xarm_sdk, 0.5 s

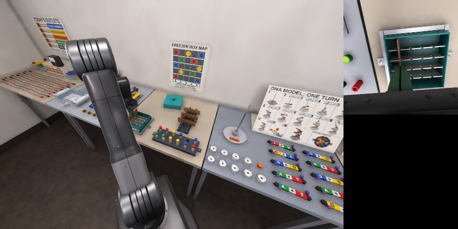R 601 -62 878, 0 -1 -100, -76 -65 0, 1. Base. Camera -92 -36 1443, 67 -32 -67, -43 -90 0
arm.set_servo_cartesian([601.4, -62.0, 877.6, -180.0, -0.4, -49.8])
arm.set_gripper_position(9)
base.move(0.0, 0.0, 0.0)

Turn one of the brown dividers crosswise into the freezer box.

arm.set_servo_cartesian([600.6, -61.9, 864.2, -180.0, -0.4, -49.8])
arm.set_gripper_position(1)
base.move(0.1, 0.0, 0.0)
